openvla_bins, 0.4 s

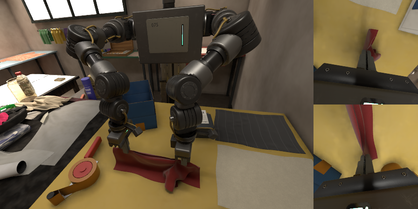R -124 184 601, 8 84 54, -29 54 -79, 3. L 100 205 533, 8 83 54, -28 54 -79, 2. Base. Camera 1366, -8 -84 -54

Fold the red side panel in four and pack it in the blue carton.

134 133 152 128 128 128 3 135 133 152 128 128 128 0 128 128 128
